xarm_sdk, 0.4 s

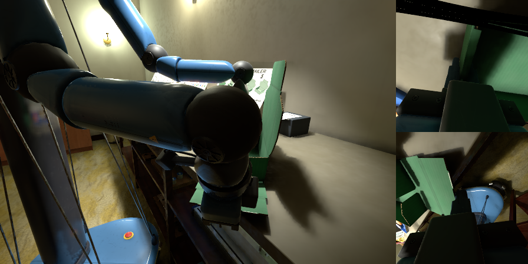R 496 -318 20, 10 45 -89, -18 -87 -46, 0. L 577 57 31, 0 0 -100, -20 -98 0, 13. Base. Camera 457 -604 272, -3 95 -32, 100 3 0
right.set_servo_cartesian([496.5, -318.3, 20.3, -152.7, -0.1, -11.8])
right.set_gripper_position(0)
left.set_servo_cartesian([576.6, 57.3, 30.5, -179.8, 0.1, -11.7])
left.set_gripper_position(116)
base.move(0.0, 0.0, 0.0)

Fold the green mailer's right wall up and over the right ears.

right.set_servo_cartesian([500.5, -300.8, 59.8, -149.9, 0.0, -11.8])
left.set_servo_cartesian([576.8, 57.0, 28.2, -180.0, 0.1, -11.6])
left.set_gripper_position(0)
base.move(0.0, -0.1, 0.0)
